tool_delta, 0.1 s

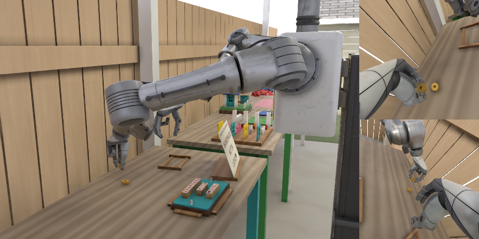R -52 355 1385, 0 100 0, -96 0 -30, 47, tips 13 19 134, 25 82 135, 7 83 135, -11 43 71. L -235 447 1271, -1 100 1, 50 1 -87, 21, tips 15 -31 134, 26 -69 136, 7 -67 135, -11 -47 61. Base. Camera 543, 0 21 98, 100 1 0

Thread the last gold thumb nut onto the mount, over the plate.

R508566529500500474499t500500500i500500500m500500501r500500500 L527567501499502522485t501485496i499509497m500506498r500500500 B500500500
